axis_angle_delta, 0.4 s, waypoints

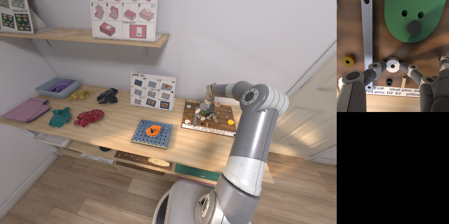R 694 17 33, 0 1 -100, 3 -100 -1, 29, tips 0 -27 176, 30 111 168, 0 25 178, -30 110 169. Base. Camera 18 174 758, 67 15 -72, 21 -98 0

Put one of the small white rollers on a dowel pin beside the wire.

position: -1.1 1.8 2.8; rotation: -1.00 0.09 0.02 0.1; gripper: 1.4; thumb: 0.0 1.0 -0.3; index: 0.0 -1.1 0.6; middle: 0.0 -1.4 -0.5; ring: 0.0 -1.1 0.6
base: 0.0 0.0 0.0
